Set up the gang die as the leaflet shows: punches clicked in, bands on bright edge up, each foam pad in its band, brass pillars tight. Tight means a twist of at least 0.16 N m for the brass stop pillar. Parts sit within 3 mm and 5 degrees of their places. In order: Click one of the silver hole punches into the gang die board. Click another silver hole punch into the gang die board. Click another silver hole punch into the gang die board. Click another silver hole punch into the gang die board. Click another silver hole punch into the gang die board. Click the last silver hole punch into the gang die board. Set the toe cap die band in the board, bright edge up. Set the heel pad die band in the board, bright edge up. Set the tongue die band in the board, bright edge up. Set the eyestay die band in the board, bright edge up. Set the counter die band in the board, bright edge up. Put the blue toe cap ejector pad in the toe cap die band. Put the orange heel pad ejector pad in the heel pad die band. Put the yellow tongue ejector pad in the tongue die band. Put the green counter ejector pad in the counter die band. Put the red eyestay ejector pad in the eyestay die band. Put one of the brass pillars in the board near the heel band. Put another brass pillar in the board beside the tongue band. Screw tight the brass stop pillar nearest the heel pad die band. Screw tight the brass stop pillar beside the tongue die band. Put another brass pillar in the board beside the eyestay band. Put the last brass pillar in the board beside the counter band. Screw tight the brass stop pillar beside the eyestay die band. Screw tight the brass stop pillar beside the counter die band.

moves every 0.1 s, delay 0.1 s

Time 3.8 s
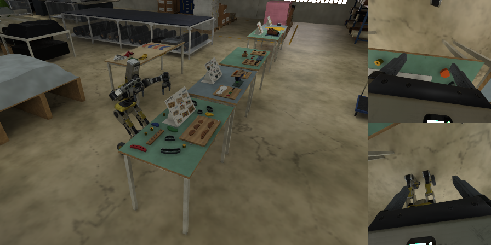C533 R382782805500600500446500416110e325760776 L451790860500600500554500584110e445767925

hold
R500499500 L500499500
R500495500e500495500 L500495500e500495500
R500490500e500490500 L500490500e500490500
R500486500e500486500 L500486500e500486500
R500483500e500483500 L500483500e500483500
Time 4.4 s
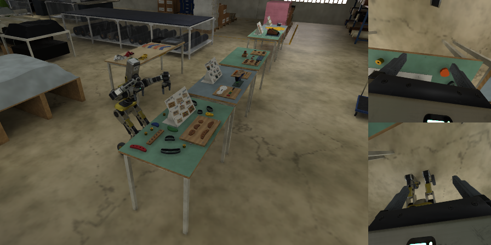C533 R382779805500600500446500416110e325757776 L451787860500600500554500584110e445763925

R500478500e500479500 L500478500e500479500
R500474500e501477501 L500474500e499476499
R500476500e501478501 L500475500e499477499
R500479500e500479500 L500479500e500480500
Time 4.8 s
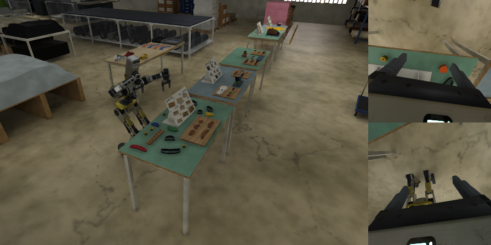C533 R382769805500600500446500416110e325747776 L451777860500600500554500584110e445754924

R500479500e500479500 L500479500e500479500
R500480500e500479500 L500480500e500479500
R500480500e500480500 L500480500e500480500
R500481500e500480500 L500481500e500481500
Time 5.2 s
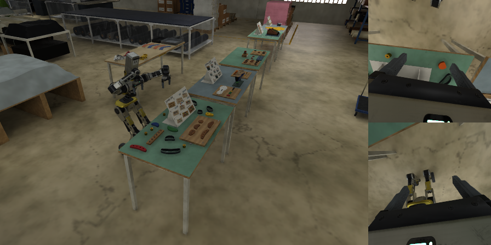C533 R381760805500600500446500416110e325738776 L451768860500600500554500584110e445745924

R500480500e500480500 L500480500e500480500
R500480500e500480500 L500480500e500480500
R500480500e500480500 L500481500e500480500
R500480500e500480500 L500480500e500480500
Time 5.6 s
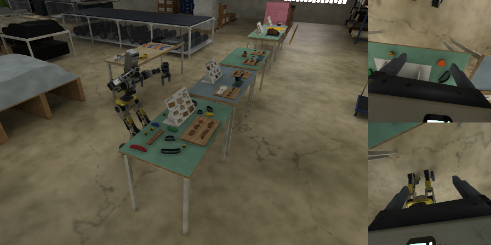C533 R381751805500600500446500416110e325729776 L451759861500600500554500584110e445736924

R500480500e500480500 L500480500e500480500
R500481500e500481500 L500481500e500480500
R500482500e500481500 L500482500e500481500
R500481500e500481500 L500480500e500481500
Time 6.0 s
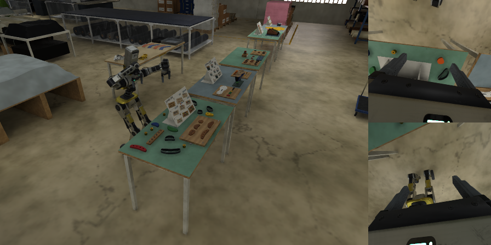C533 R381742805500600500446500416110e325721776 L451751860500600500554500584110e445727924

R500481500e500481500 L500481500e500481500
R500481500e500481500 L500481500e500481500
R500481500e500481500 L500481500e500481500
R500481500e500481500 L500481500e500481500
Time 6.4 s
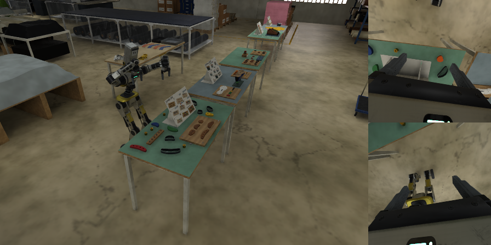C533 R381734805500600500446500416110e325712776 L451742861500600500554500584110e445719924

R500482500e500481500 L500482500e500482500
R500482500e500481500 L500482500e500482500
R500481500e500481500 L500482500e500481500
R500480500e500481500 L500481500e500481500
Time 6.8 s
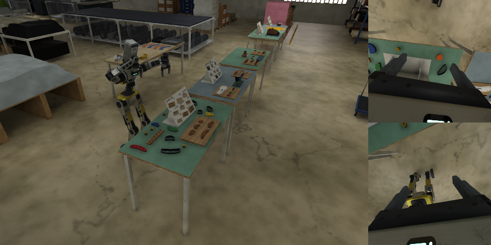C533 R381725805500600500446500416110e325704776 L451733860500600500554500584110e445711924

R500482500e500482499 L500482500e500481500
R500486500e499483498 L500485500e501483501
R500491500e499486498 L500490500e502487502
R500495500 L500495500
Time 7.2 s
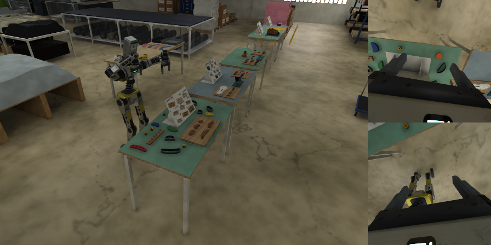C533 R381719805500600500446500416110e325697775 L451727860500600500554500584110e445704925

hold
hold
hold
hold
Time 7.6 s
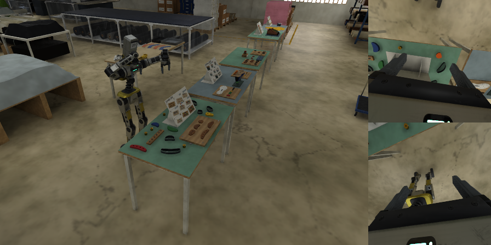C533 R381718805500600500446500416110e325697775 L451726860500600500554500584110e445703925

L500502500500501500460
L500514500500509500460e501501506
L500527500500517500460e502502511
L500531500500518500460e502502512
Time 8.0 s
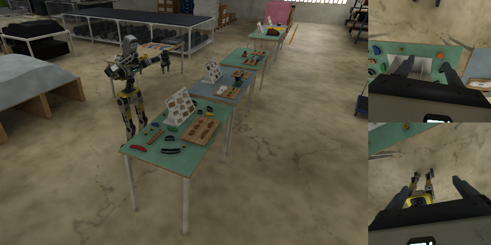C533 R381718805500600500446500416110e325697776 L451733860500600500564500577064e446704927

L500527500500515500460e502502509
L500515500500508500500e501502505
L500505500
hold
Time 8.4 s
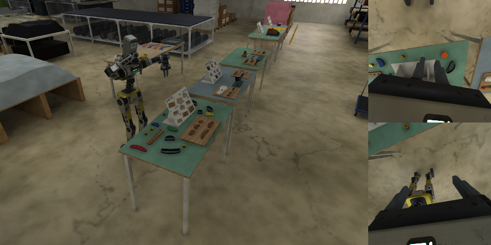C533 R381718805500600500446500416110e325697776 L451740860500600500574500567024e446705930

L500499500500500500500
hold
B503500495
B509500487
B515500477
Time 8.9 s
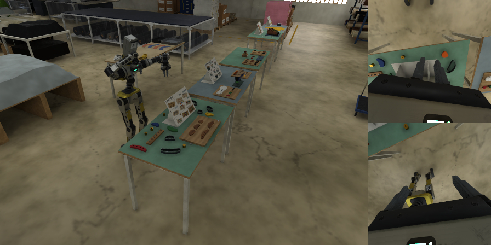C533 R381718804500600500445500417110e324697775 L452740858500600500575500566024e448705927

L501501498 B521499467
B527499458
B532499450
B537498443
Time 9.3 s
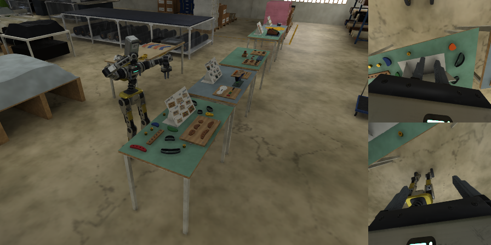C533 R379718792500600500435500424110e319697771 L455740837500600500583500556024e460705906

R500500499 L500500499 B541497436
B545497431
L499500499500501500500 B547497427
B549497423
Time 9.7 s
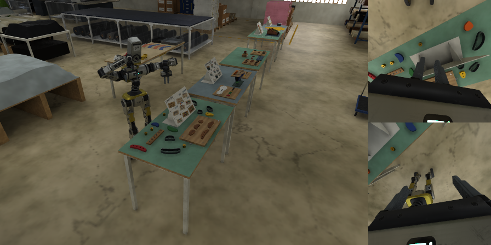C533 R372718773500600500421500439110e308697765 L456740802500600500593500538024e475705868

R499500500 B551496420
L499500499 B552496419
B551496420
B550496421
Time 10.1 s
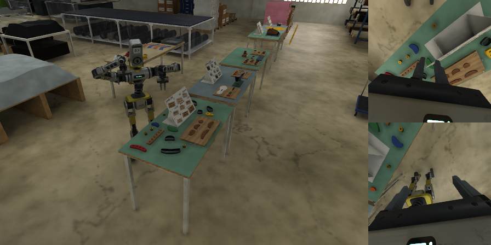C533 R358718754500600500408500460110e295697761 L447740761500600500599500513024e481705821

B549497424
B547497428
B544497432
B540497437
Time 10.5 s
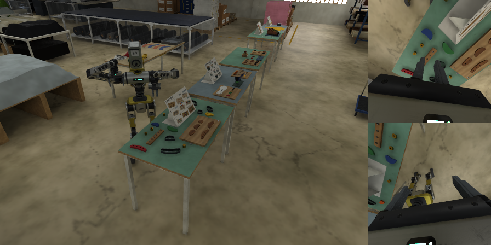C533 R343718739500600500402500481110e282697761 L431740727500600500600500491024e477705778

B535498444
R500500501 B530499452
R501500501 L501499501 B525500461
B520500470
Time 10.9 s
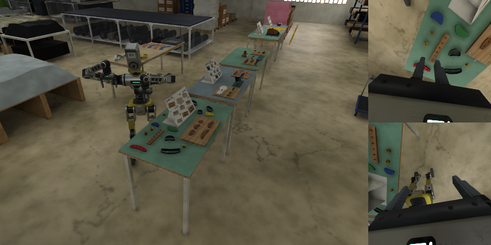C533 R330718732500600500400500496110e274697762 L415740706500600500597500476024e469705750

L501500501 B514500479
B508500488
R501499500 L501500502500499500500
hold
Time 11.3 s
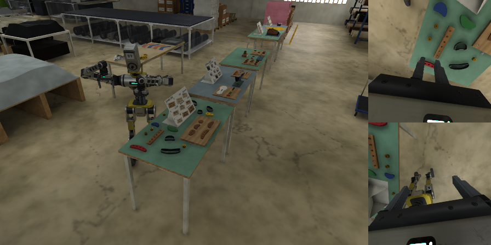C533 R327718730500600500400500500110e272697762 L411740701500600500596500473024e467705742

hold
hold
L500500499
hold
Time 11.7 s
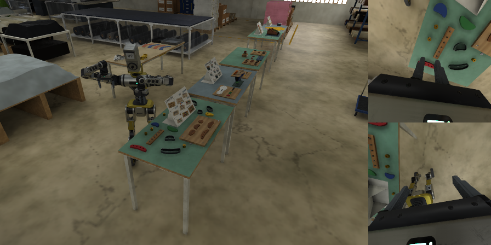C533 R327718730500600500400500500110e272697762 L411740701500600500596500473024e467705742

hold
hold
B502500497
B511500488
B524499474
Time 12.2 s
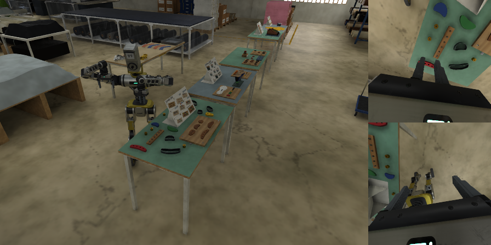C533 R326718730500600500400500502110e271697762 L410740700500600500596500472024e466705739

B537499459
R498502497 L498502496 B548498447
L498501498 B556497438
B560496432
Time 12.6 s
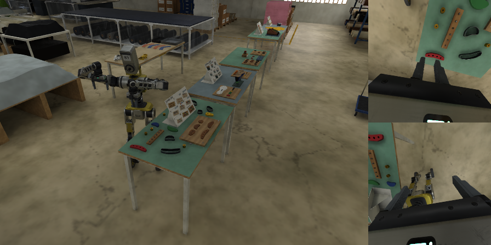C533 R312718719500600500401500517110e262697760 L390740676500600500591500458024e451705707

B562496429
B562496430
B558496435
B551497443
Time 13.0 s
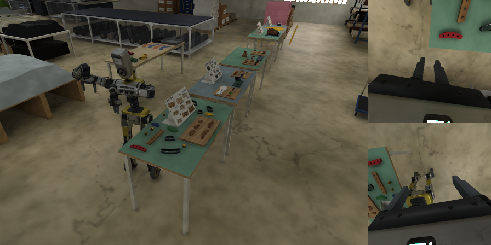C533 R287718707500600500408500539110e250697759 L353740647500600500578500438024e424705668

L500499502 B541498453
B530499466
L502499502 B517499480
R501499501 B503500493
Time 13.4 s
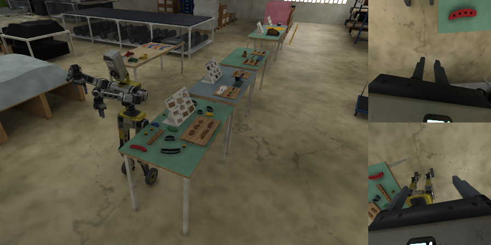C533 R277718704500600500412500547110e244697759 L338740639501600500573500431024e406705650

R502499501 L503499501 B488500501
B473500504
B459500504
B449500505
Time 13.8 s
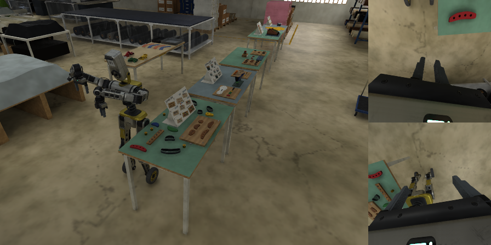C533 R282718713500600500411500546110e249697767 L344740648500600500573500432024e412705659

B444500505
B443500505
B446500505
B455500505
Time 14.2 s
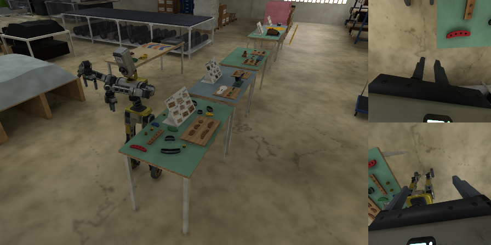C533 R295718734500600500411500545110e260697787 L357740670500600500574500433024e425705682

R499500499 B467500503
B482500502
hold
hold
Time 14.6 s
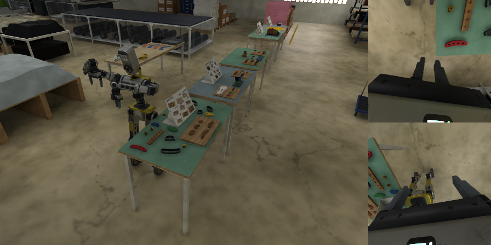C533 R300718742500600500410500544110e264697795 L363740679500600500575500434024e431705691

hold
hold
hold
hold
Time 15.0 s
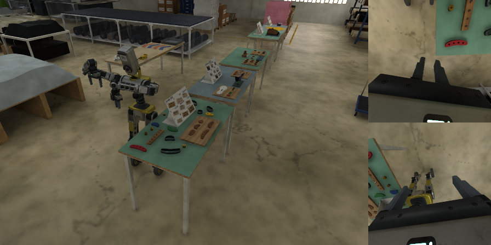C533 R299718741500600500410500544110e264697794 L362740678500600500575500434024e430705690

hold
hold
hold
L511514498500498500500
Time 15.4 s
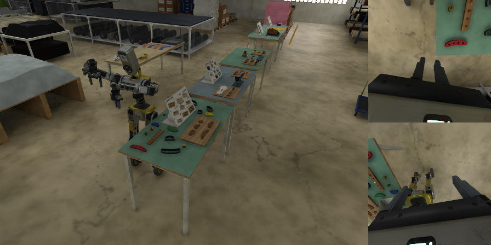C533 R299718741500600500410500544110e264697794 L362740678500600500575500434024e430705691

L524529496500495500500
L534540494500493500500
L538545493500492500500
L540548493500492500500
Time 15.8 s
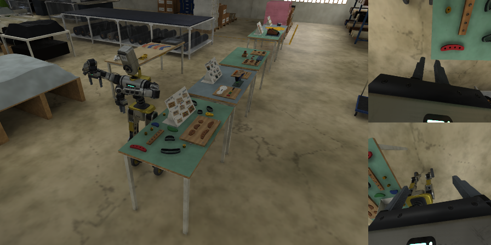C533 R299718741500600500410500544110e264697794 L375756676500600500581500441024e445714690

L540549494500492500500
L540548494500491500500e538519511
L540548493500491500500
L540548493500492500500
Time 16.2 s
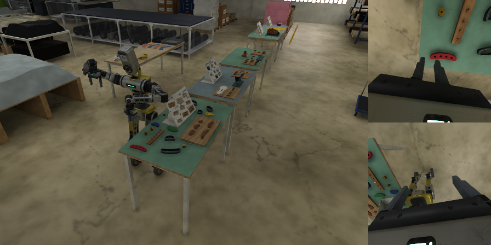C533 R299718741500600500410500544110e264697795 L393777673500600500588500452024e462723694

L540549493500492500500
L540548494500492500500
L540548494500492500500
L539547493500492500500
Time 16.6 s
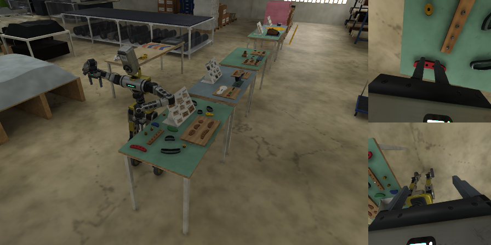C533 R299718741500600500410500544110e264697795 L410799670500600500593500463024e474731702

L537545493500492500500
L530537495500494500500
L522528497500495499500
L512515498
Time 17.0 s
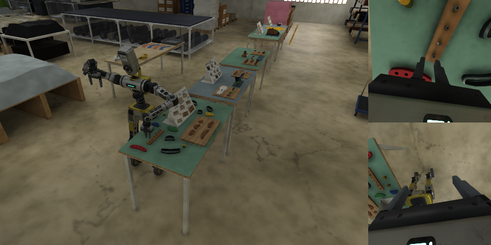C533 R299718741500600500410500544110e264697795 L424815668500600501596500472024e479735706

hold
hold
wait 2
L500504500
L500508500
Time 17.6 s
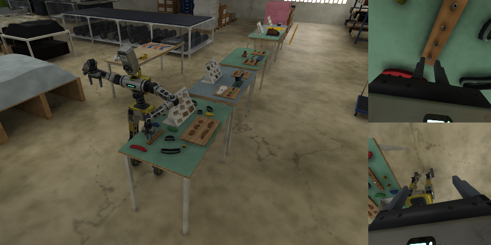C533 R299718741500600500410500544110e264697795 L425817668501600500596499473024e479736706

L500513500
L499516500
L499512500
L500506500499501501476
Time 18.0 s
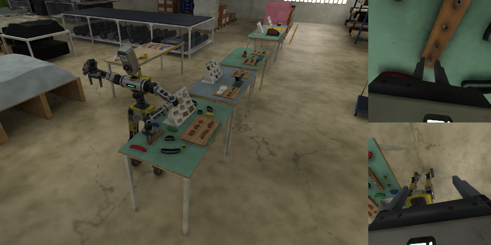C533 R299718741500600500410500544110e264697794 L424822668501600501596499473024e478737705

hold
L500501500500500500500
hold
L500498500
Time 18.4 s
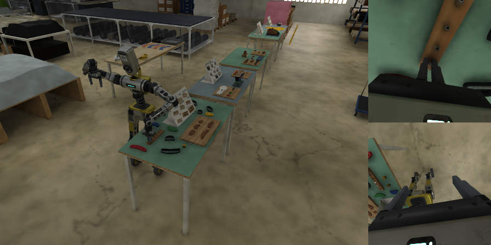C533 R299718741500600500410500544110e264697794 L425823668500600500596500472010e478737705

L500486500e502492501
L503474501500499500500
L521475507500493500500
L541484514500486500500
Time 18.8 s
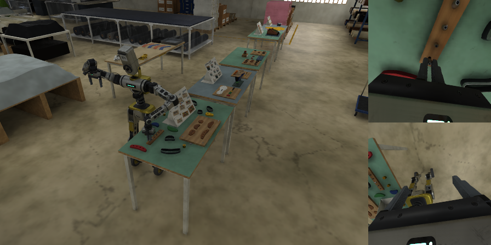C533 R299718741500600500410500544110e264696795 L426816668500600500597500474010e482734709

L554492518500482500500
L559496519501480500500
L560498520501479500500
L560498521500479500500e523495548
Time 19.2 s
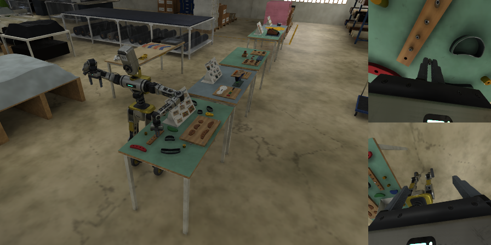C533 R299718741500600500410500544110e264696795 L450812676500600500600500502010e496731729

L560499521500480499500e519496549
L560499520500480499500e514498545
L560498519500480500500
L561499520500479500500
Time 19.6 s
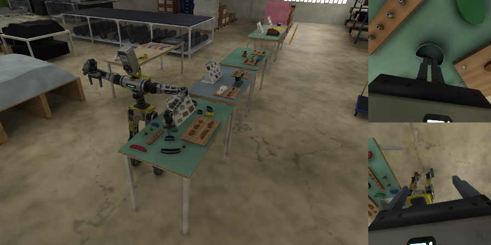C533 R299718741500600500410500544110e264697794 L479812686500600500593500536010e502730749

L561499521501479500500
L560498520500480500500e502500528
L560499520500480499500e500501525
L557500519500481499500e500502517
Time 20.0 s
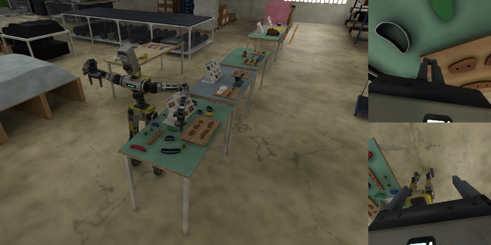C533 R299718741500600500410500544110e264697795 L502811694499600500580501560010e503729762

L546503515500484499500
L532506511500489500500
L516505506500495500500
L505502501
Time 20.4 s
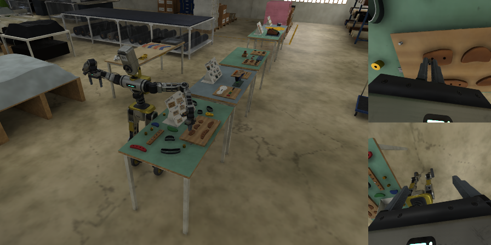C533 R299718741500600500410500544110e264697795 L520813701500600500566500575010e503730765

hold
hold
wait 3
L499500499
hold
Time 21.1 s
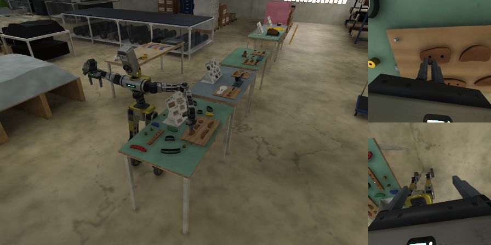C533 R299718741500600500410500544110e264697795 L520813701500600500566500575010e503730764

hold
hold
L501506501
L501513501
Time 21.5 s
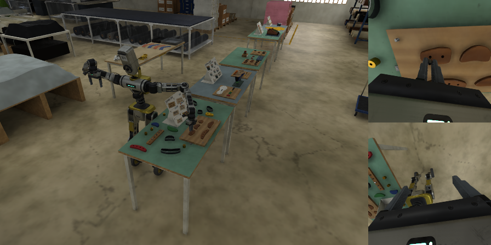C533 R299718741500600500410500544110e264697795 L520814701500600500566500575010e503730764

L501514500
L500511500
L500509500
L500508500
